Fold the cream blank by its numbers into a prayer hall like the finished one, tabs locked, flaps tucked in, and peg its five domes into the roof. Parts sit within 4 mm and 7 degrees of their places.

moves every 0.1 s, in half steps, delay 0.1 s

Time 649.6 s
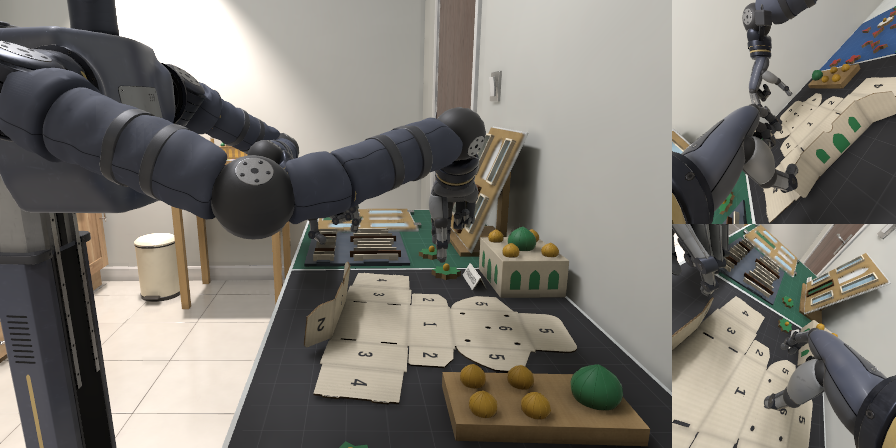C514 R545560452500600501520499598080t515499625i524594626m506594625r490540566l478539559e477525388 L501560472535592480420540545039t515490615i515416616m507457575r490460566l479461560e465530574

hold
hold
hold
hold
R498542498 L500530496
R498582496 L500560492
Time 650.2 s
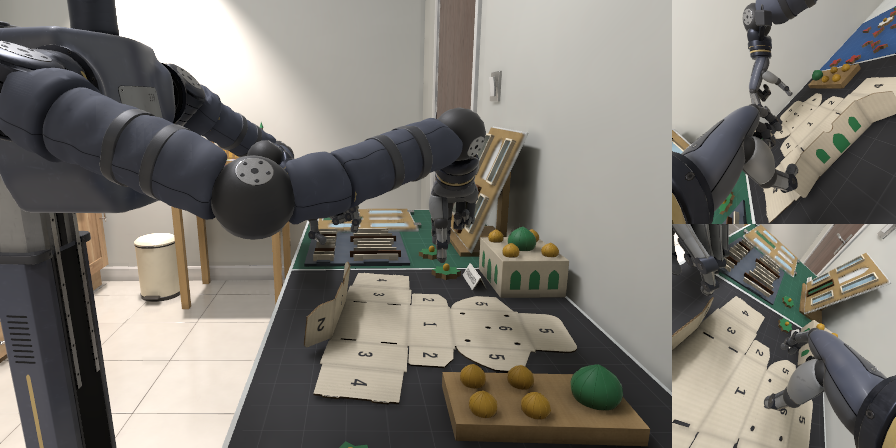C514 R545560452500600501520499598080t515499625i524594626m506594625r490540566l478539559e476525388 L501561472535592480420540545039t515490615i515416616m507457575r490460566l479461560e461535574

R498604494498502500500 L500576492500502500500
R498598494 L502576494
R496586496 L500576498
R498568496 L498570498e482522496
R500548498 L500544500e492510496
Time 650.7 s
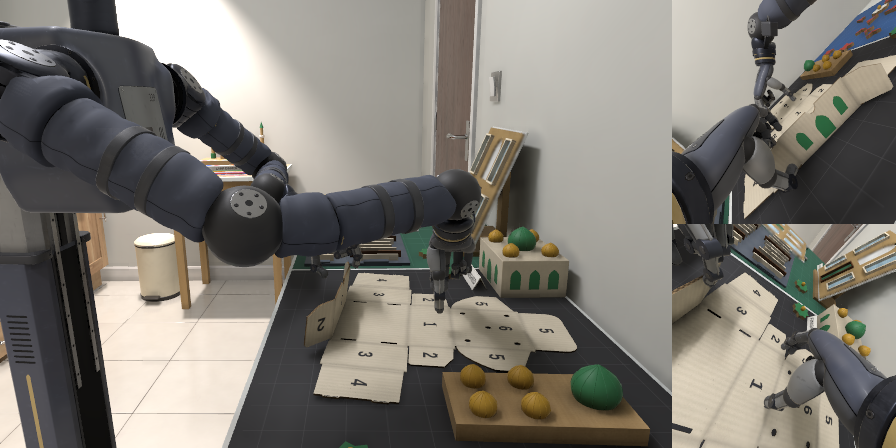C514 R544583450500600500521500598080t515499625i524594626m506594625r490540566l478539559e472535390 L501579470535592480421540546039t515490615i515416616m507457575r490460566l479461560e455543572

R500536498 Lm499500500
R500530500
R498534498
R498536496m500502501 Lm500500499
Rt500503500m500504501
